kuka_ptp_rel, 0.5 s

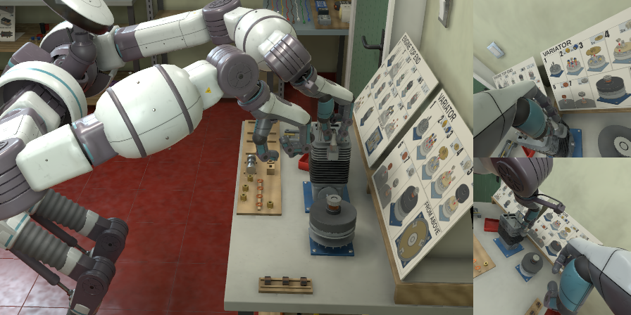R joints -15 105 72 102 99 -71 7, 719 -444 286, 0 0 -100, 94 34 0, 8, tips 24 38 133, 26 79 135, 8 54 93. L joints 142 -2 -92 70 66 -100 98, 849 -212 226, 6 1 -100, -86 -50 -5, 0, tips 11 -47 154, 34 -65 155, 9 -56 87. Torso joints 276. Base. Camera 686 -1513 896, -5 87 -49, 100 5 -1

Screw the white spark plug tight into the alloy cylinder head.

R: PTP_REL {A1 0.03, A2 -0.08, A3 0.01, A4 0.03, A5 0.01, A6 -0.02, A7 -0.03}
R: GRIP(8.3)
L: GRIP(6.4)
L: SET_thumb({thumb_x 12.6, thumb_y 9.6, thumb_z -0.1})
L: SET_index({index_x -13.1, index_y -9.0, index_z -0.3})
